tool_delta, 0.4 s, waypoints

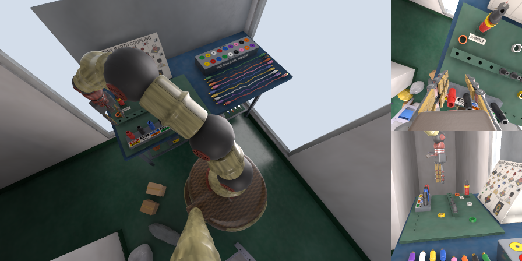R -440 738 412, 0 100 -1, 61 1 79, 47. Camera 1736, 1 91 41, 100 -1 0

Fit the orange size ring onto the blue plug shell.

R609528541499501524500
